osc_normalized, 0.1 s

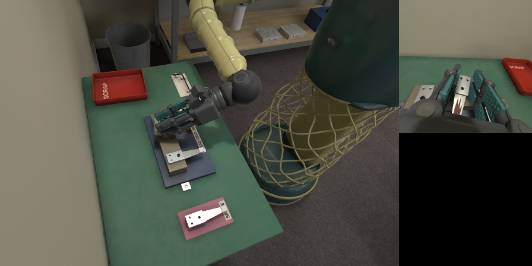R 811 146 95, 89 -4 -46, -14 -98 -17, 28. Camera 891 522 605, -26 -52 -81, -95 30 11

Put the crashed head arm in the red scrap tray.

[0.003, -0.009, 0.047, 0.000, 0.000, 0.000, 1.00]
